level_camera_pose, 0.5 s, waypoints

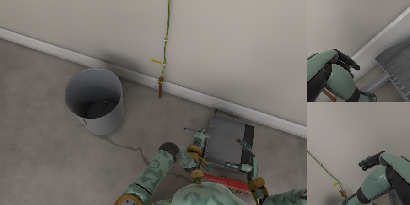R 289 1002 264, -84 -5 55, 55 -5 84, 81, tips 13 -10 103, 18 89 104, 3 90 105. L 213 1216 393, 22 87 43, -20 48 -86, 37, tips 13 -5 104, 12 -73 105, 5 -37 64. Camera 1306, 0 91 42, 100 0 0
R572751316416495555555495584081t500500500i500500500m500500500 L553804348522587543480548414037t500500500i500500500m500500500

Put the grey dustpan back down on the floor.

R572751316416496555555495584081 L552786344522587543479547414047t500506500i500493500m500500499
